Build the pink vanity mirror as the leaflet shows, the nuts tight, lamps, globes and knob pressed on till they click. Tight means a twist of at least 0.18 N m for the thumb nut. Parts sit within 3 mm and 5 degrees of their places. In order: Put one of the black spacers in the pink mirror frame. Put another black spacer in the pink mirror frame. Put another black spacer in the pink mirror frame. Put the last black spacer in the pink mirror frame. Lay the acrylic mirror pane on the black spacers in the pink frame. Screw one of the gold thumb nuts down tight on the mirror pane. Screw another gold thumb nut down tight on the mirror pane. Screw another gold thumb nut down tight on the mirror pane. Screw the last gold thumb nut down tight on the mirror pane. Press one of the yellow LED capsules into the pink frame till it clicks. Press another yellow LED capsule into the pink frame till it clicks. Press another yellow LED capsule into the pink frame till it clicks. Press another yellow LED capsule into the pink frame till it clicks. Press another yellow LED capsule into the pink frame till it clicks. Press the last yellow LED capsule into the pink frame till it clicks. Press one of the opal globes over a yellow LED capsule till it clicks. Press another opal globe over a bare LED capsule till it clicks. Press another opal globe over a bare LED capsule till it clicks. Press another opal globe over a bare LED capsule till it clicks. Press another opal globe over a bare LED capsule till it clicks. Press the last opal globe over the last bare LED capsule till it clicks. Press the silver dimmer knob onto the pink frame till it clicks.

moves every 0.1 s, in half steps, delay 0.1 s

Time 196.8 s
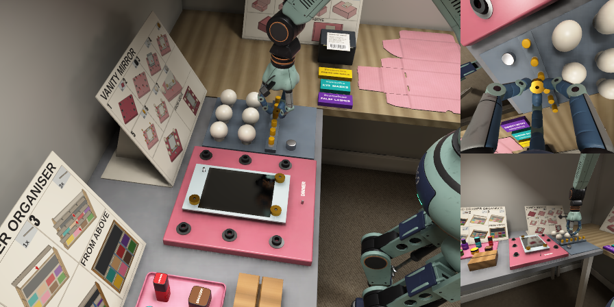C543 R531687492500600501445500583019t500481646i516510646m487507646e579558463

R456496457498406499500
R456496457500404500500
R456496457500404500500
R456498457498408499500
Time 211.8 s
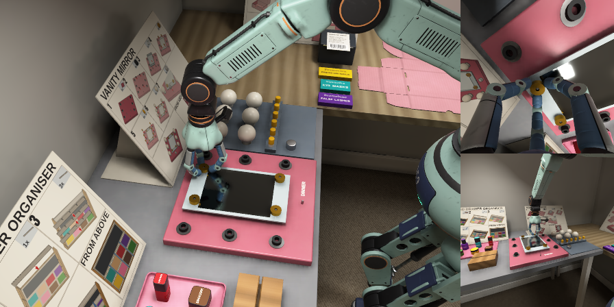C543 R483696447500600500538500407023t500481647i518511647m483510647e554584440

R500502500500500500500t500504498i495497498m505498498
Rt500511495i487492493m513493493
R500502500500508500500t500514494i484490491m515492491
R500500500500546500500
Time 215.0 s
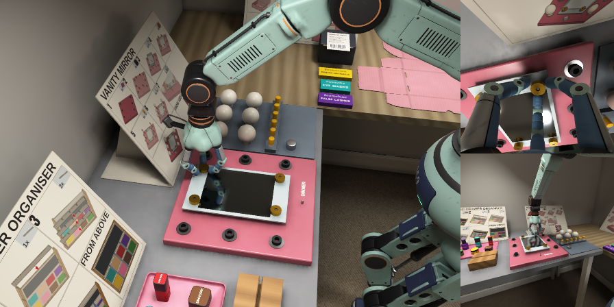C543 R483696446500600500572500569029t500478646i520513646m482512646e554584440

R500500500501390498500t500499500m498500500
R500500500501392498500m498500500
R500500500499390497500t500499500
R500500500498390499500
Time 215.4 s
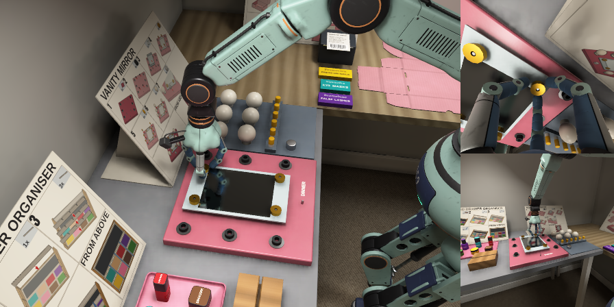C543 R483696446500600501498499600031t500477646i521513646m480512646e554584440

R499500502500390500500t500499500
R500500500501390498500
R500500500501392498500
R500500500500388500500
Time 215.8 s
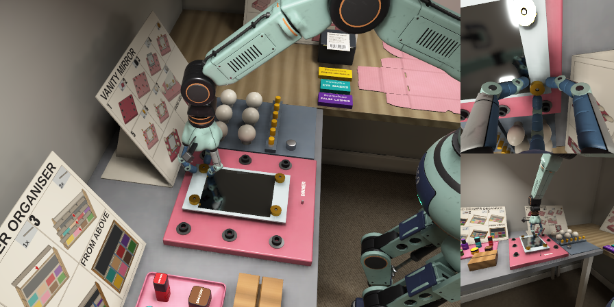C543 R483696446500600500425500566032t500476646i521513646m479512646e554584440

R500500500500388500500
R502500501501388498500
R502500501501388498500
R500500500501390498500
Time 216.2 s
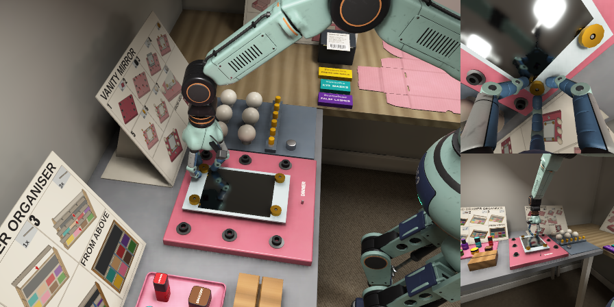C543 R483696447500600500401500488032t500476646i521513646m479512646e554583440

R500500500501392498500
R500500500501390498500
R500500500501388498500t500504500i496497500m503498500
R500500500500392500500
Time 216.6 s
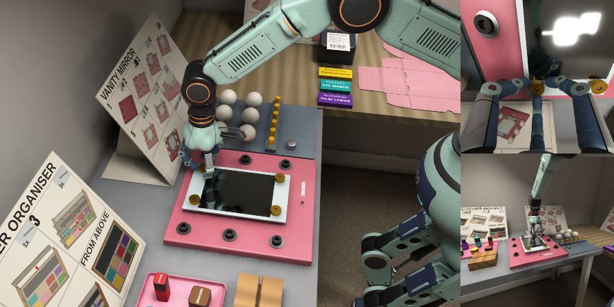C543 R483696447500600500442500418032t500476646i521513646m479512646e554584440

R500502500500398500500
R500502500501436498500t500504500i496498500m503498500
R500500500501478498500t500504500i496498500m503498500
R500500500500496500500t500502500i497498500m503498500
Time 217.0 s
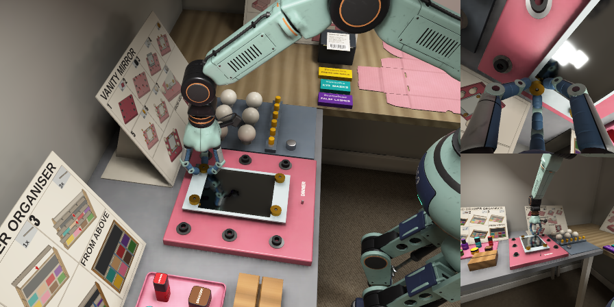C543 R483696447500600500498500400023t500480646i516510646m482510646e554584440

Rt500502499i497498499m503498499
Rt500509496i489493494m511494494
R500502500500508500500t500515492i482489488m519489488
R498502499500546500500t500517491i480488487m521488487
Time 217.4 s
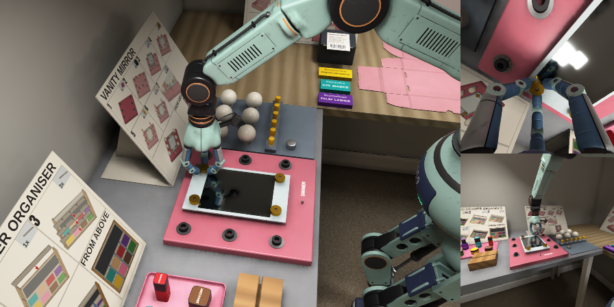C543 R483696447500600500498500400020t500481646i515509646m483509646e554584440

R498500499499588502500t500516492m520489488
R500500500499604502500m519490489
R500500500500608500500
R500500500500612500500
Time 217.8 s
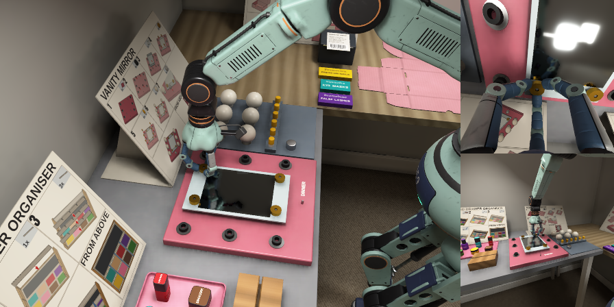C543 R483696447500600500439500421019t500482646i515508646m484508645e554584440

R500500500499612502500
R500500500499610502500
R500500500500610500500
R498500499500610500500
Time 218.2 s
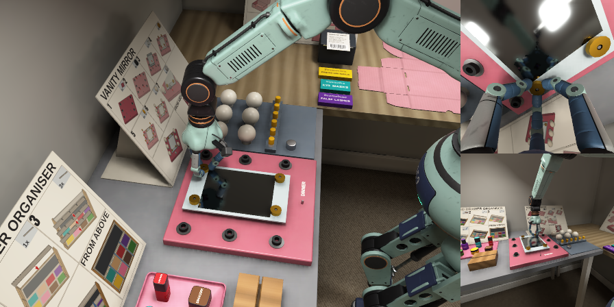C543 R483696447500600500400500492019t500482646i515508646m485509645e554584440

R498498499501610503500
R500498500501610503500
R500500500499610502500
R500500500499608502500
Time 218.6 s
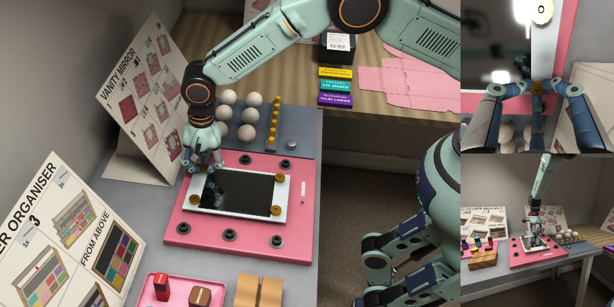C543 R483696447500600500427500568019t500482646i515509646m484509645e554584440

R500500500499610502500
R500500500500610500500
R500498500500608500500
R500498500502610501500
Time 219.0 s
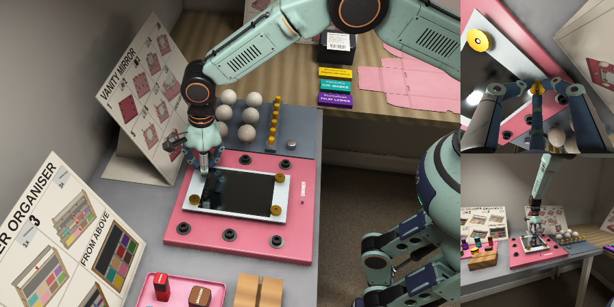C543 R483696447500600500501500600019t500482646i515508646m485509645e554584440

R500498500502610501500
R500500500501610503500
R500500500499608502500t500511494i484492491m514492492
R500498500500610500500t500504499i494497498m505497498
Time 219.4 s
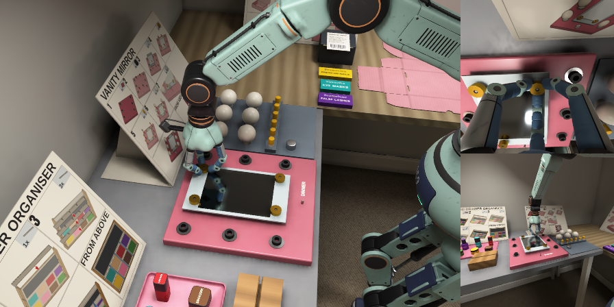C543 R483696447500600500574500567019t500482646i515508646m485509645e554584440

R500498500500594500500t500499500i501501500m499500500
R500500500500518500500t500497500i502502500m497501500
R500500500500436500500t500496500i502503500m496501500
R500500500501396498500
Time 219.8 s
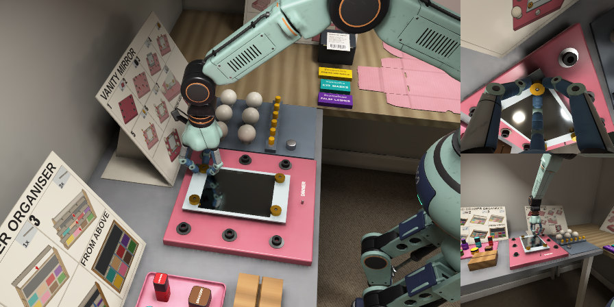C543 R483696447500600500593500537024t500480646i517509646m483510646e554584440

R500500500501390498500t500499500
R500500500500392500500t500499500i502502500
R500500500500390500500i502502500m499500500
R500500500501390498500t500499500i502501500
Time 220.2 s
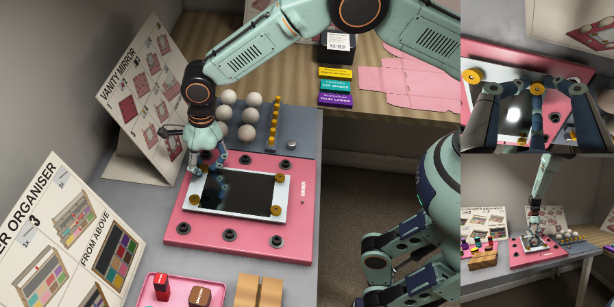C543 R483696447500600500535500594028t500477646i519511646m481511646e554584440

R500500500501390498500t500504501i496498501m503498501
R500500500500388500500i496498501
R500500500500396500500i496497500
R500502500501436498500t500501500i495496500m505498500
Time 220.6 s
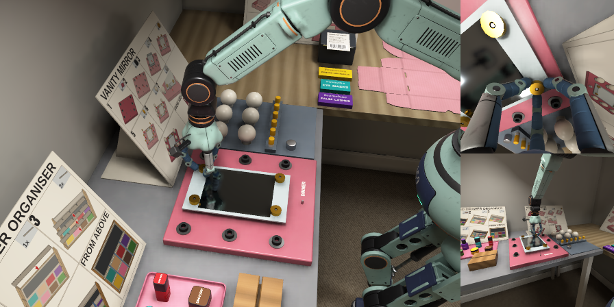C543 R483696447499600500455499589024t500480647i517510647m482510647e554584440

Ri495496499m501500499
Rt500505498i495497497m506497497
Rt500512495i488493493m513493493
Rt500519491i480488487m522488487
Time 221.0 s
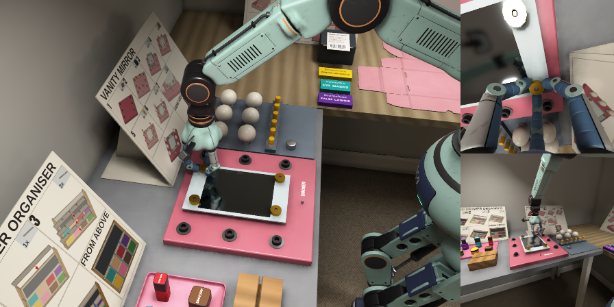C543 R483696447500600501439499579021t500481647i515509647m483510647e554584440

R502502501500514500500t500525486i472483479m529483479
R500502500500526500500i471482478m529481479
R500500500500530500500t500524486m527480479
R500500500500530500500t500527484i468481474m529478476
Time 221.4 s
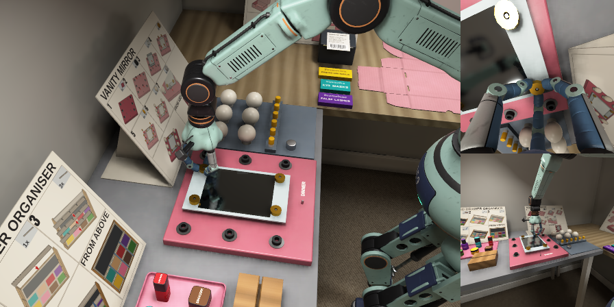C543 R483696447500600500449500586018t500483646i514508646m487511646e554584440

R500500500500532500500t500528482i466481472m529477474
R500500500500532500500
R500500500500532500500t500528483m528476475
R500500500500530500500
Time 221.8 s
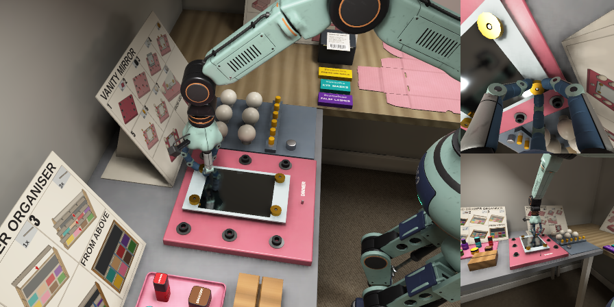C543 R483696447500600500471500596018t500483646i515508646m487511645e554584440

R500500500502522501500
R500500500502516501500
R498500499500512500500i465482472m527475475
R498500499500512500500
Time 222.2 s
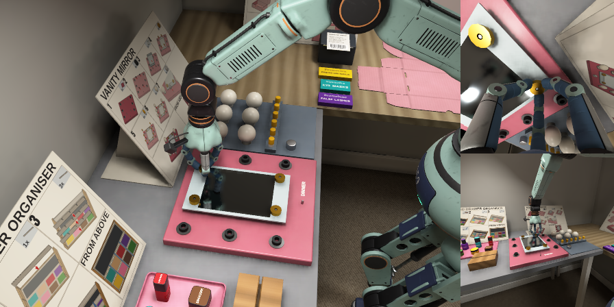C543 R483696447500600500485500599018t500483646i515507646m488511645e554584440

R500500500500512500500i465483472m527473475
R500500500500512500500
R498500499500512500500
R498500499500512500500m526473475
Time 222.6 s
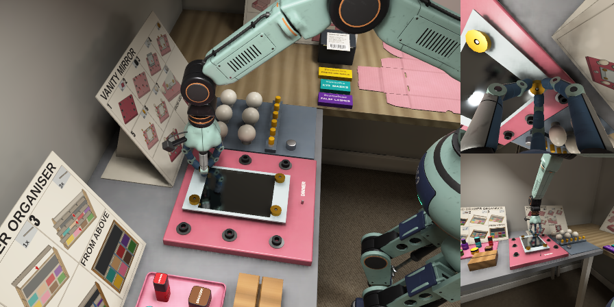C543 R483696447500600500493500600018t500483646i515508646m487511646e554584440

R500500500502510501500
R500500500502512501500
R500500500498498499500t501528483m526472475
hold
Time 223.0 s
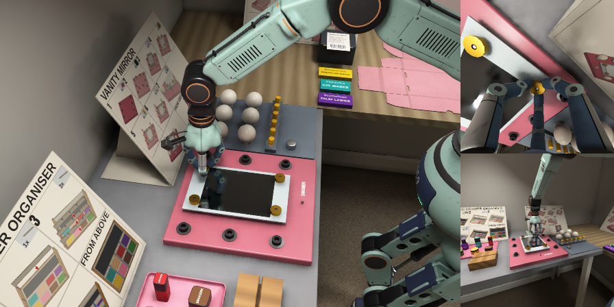C543 R483696447500600500500500600018t500483646i515508646m487511646e554584440

hold
hold
hold
Rt501517491i477489485m519489487
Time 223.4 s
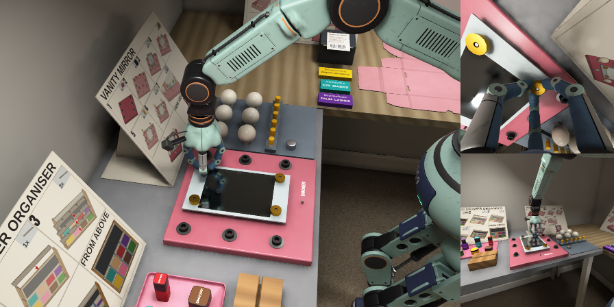C543 R483696447500600499496501600018t500484646i514509646m483499645e554584440

R499498502500494500500t500502499i496497498m506505499
R502498505501456498500t500496501i503498500m492517508
R505500504501412498500m500517509
R504502506501394498500t500498501
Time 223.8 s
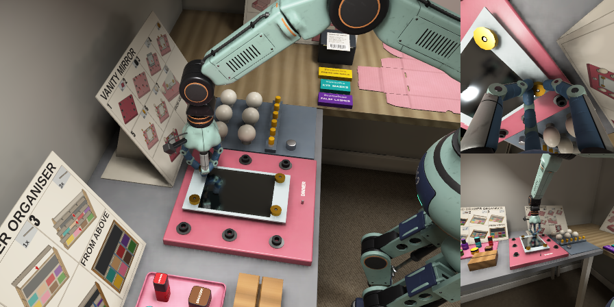C543 R483696446501600500473501596018t500483646i515512647m488490639e554584440

R501506504501398498500t500499501i500498500
R499506504502434501500m502514507
R496506505m502514507
R496506505500496500500m503514506
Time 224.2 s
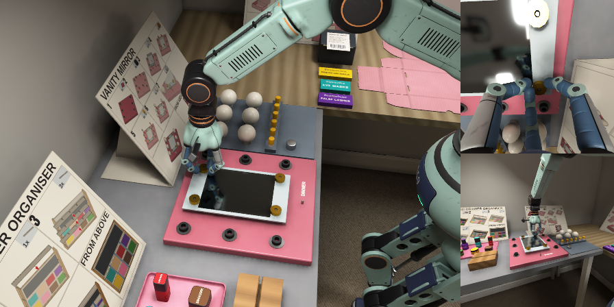C543 R484695446501600501424500565020t500480647i518511647m493489641e554583440

Rt500502499i498498499m502514505
Rt500509496i490493495m507511501
Rt500515493i482489490m514507496
Rt500508497i491494496m506512501
Rt500504498i495496497m502512503
R496502505t500500499i498498498m496515504
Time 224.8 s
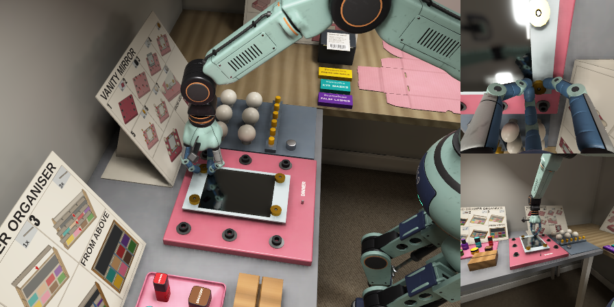C543 R484695446501600500424501565018t500481647i517510647m493488641e554584440

R496496505t500494500i503501500m488520506
R494490504t500492500i506503500m483523506
R494484504i506503500m482524506
R495486502m487520503
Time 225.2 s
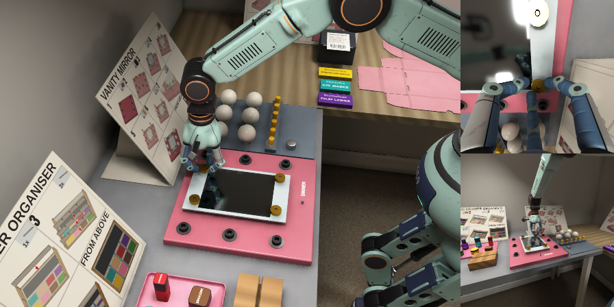C543 R483694447501600500424501565029t500475647i520512647m481504646e554583440

R498490499i502501500m496508501
Rm501502500
Rt500501500m504498500
hold
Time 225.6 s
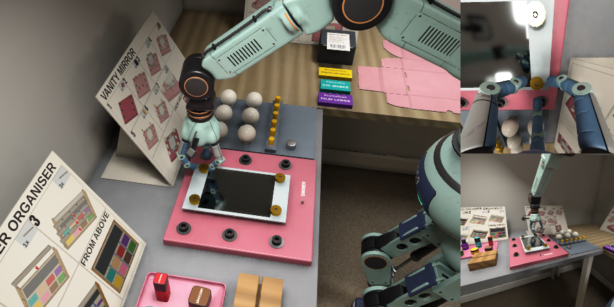C543 R483692447501600501424500565039t500473647i523514647m475515647e555582440

hold
R501508503i498499499m502499499
R501516504499500502500t500505499i493496498m506496498
R501518503t500501500i499499500m501499500
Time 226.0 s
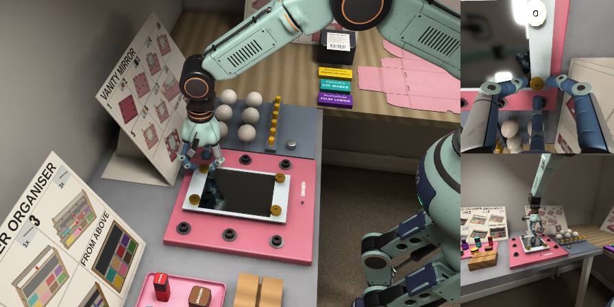C543 R483693447501600500424500565036t500474647i522513646m477513647e555582440

R500514500t500505498i495497498m506496498
R500508500t500504501i498499501m502499501
R500504500m503498501
R500502500i498499501m502499501
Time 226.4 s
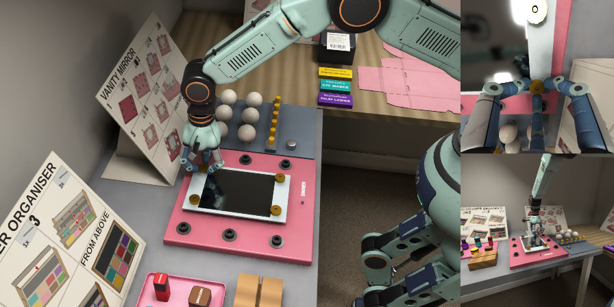C543 R483696447500600500424500565026t500479646i518510646m482510646e554584440

Rt500499500i497498500m504498500
Rt500499499i496498500m505497500
Ri496498500m501500500
R500502500500502500500t500506498i495497498m506497497
R500502500500516500500t500514495i487492492m515492491
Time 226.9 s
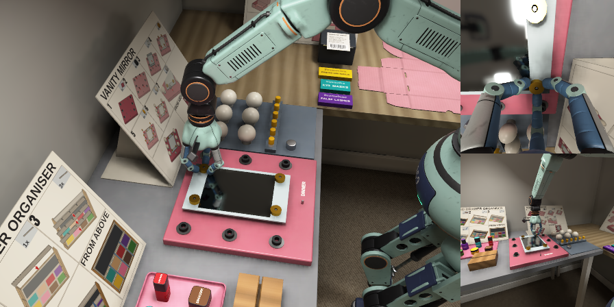C543 R483696447500600500424500565023t500479646i516509647m484509647e554584440

R500500500500534500500t500520491i479488485m522487485
R500500500500542500500t500521490i475486483m525485483
R500500500499542502500t500522488i473486481m525484482
R498500499499542502500t500524486i469486478m526482479
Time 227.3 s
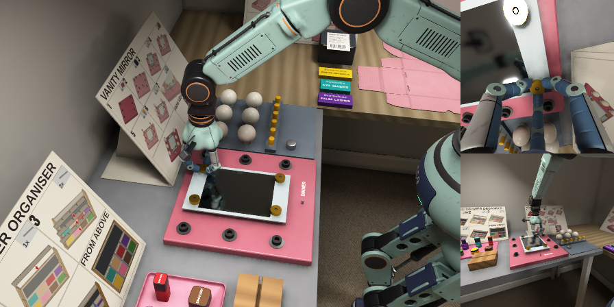C543 R483696447500600500442500581019t500482646i517507646m487510645e554584440

R498500499500540500500t500527484i465486475m528479477
R497500501500532500500t500528483i464486473m528477475
R499498502500520500500i465488474
R500498500502514501500t500522488i470494481m523478481
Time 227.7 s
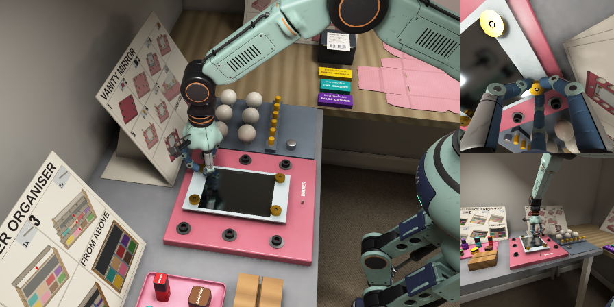C543 R483696447500600500465500594017t500483646i516503645m488512645e554584440

R500498500502514501500m522477481
R499498502500514500500t500524486i466494478m524474478
R501498503499516502500t500527484i463493475m527472474
R501498503499526502500m526472474
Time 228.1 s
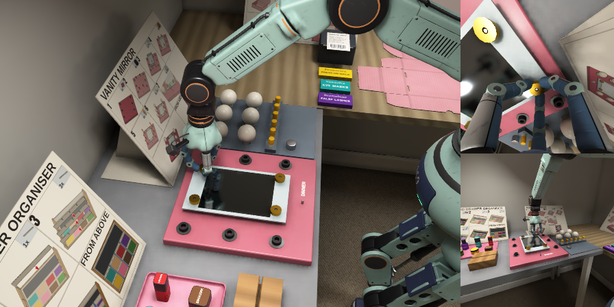C543 R483696447500600500475500597017t500483645i516503645m489512645e554584440

R501498503500536500500i463494475m526471474
R501498503500530500500i463496475
R501498503500522500500t501527483m525469473
R501498503500518500500t501527483i462498475m524468473
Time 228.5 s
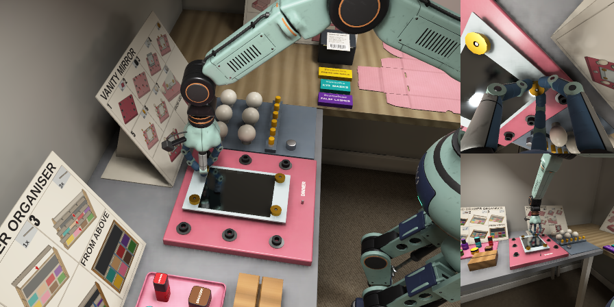C543 R483696447500600500495500600017t500483645i516502645m490514645e554584440

R500500500500496500500
Rt501527483i462500475m522466473
Rt501526483m523466473
Rt501526484i462500476
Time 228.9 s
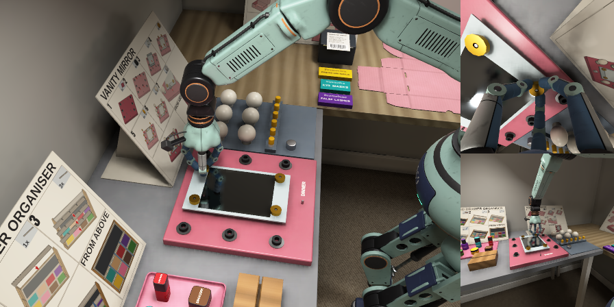C543 R483696447500600500495500600017t500483645i514503645m488513646e554584440

Rt501526484m524466473
Rt501518490i473496484m522477482
Rt500504498i493500497m505494497
Rt500498500i501501500m499501500
R502500501t500497500i503502500m497501500
Rt500495500i505505500m494502500
Rt500493501i505508501m492500501
Rt500495501i506508501m491499501
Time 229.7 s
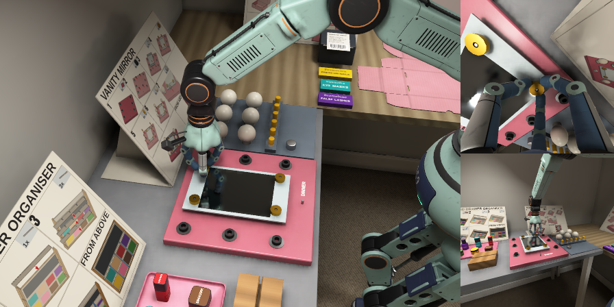C543 R483696447500600500495500600024t500480645i519504645m486515646e554584440

Ri502506501
R500496500m495498501
R500486500t500499501m496498501
R505474504500494500500m499499500
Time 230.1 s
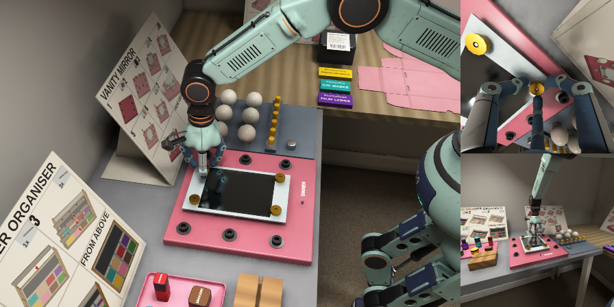C543 R483696447500600500495500600035t500475646i522513646m478514646e554584440

R517464510500476500500m501500500
R532460522500456500500t500506500i497498501m506498500
R547470534500434500500m505498500
R557484542501418498500i496498501m505498500
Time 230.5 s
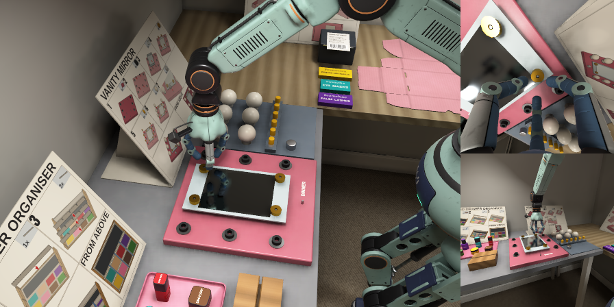C543 R487689449500600500477500597034t500475647i522513646m477512647e558577441

R563492544501412498500t500503499i497498499m503499499
R563498544501412498500t500501500m502499500
R563500544501408498500
R564502542501410498500i499499500
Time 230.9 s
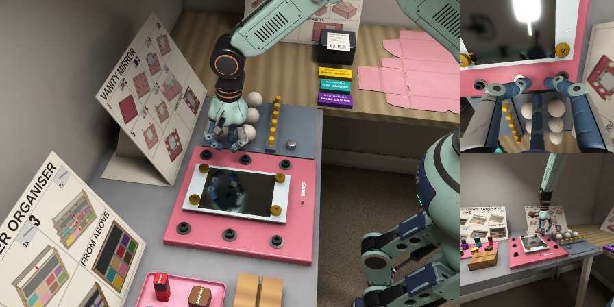C543 R500687459499600500424499565024t500481646i518510646m482510646e565567446

R565506544501410498500
R563510544501410498500
R562512541501410498500
R560514540501410498500
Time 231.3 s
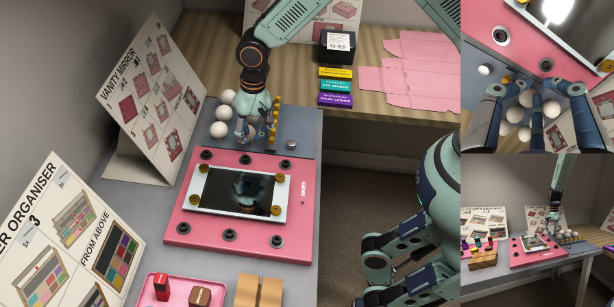C543 R514688468499600500400499502023t500481647i517510646m483510647e571561451

R552516538501410498500
R542518530501416498500
R527518518501432498500
R514516509500454500500
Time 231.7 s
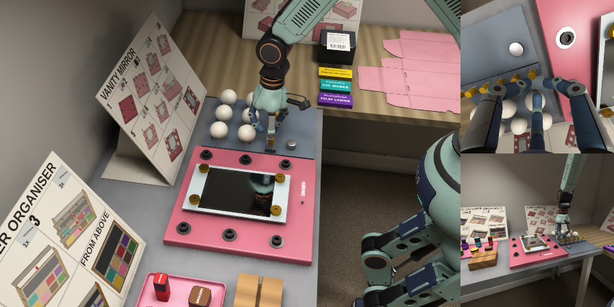C543 R526691476500600500420500440023t500481647i517509646m483510647e574559455

R506510502500478500500
R502502501
hold
hold
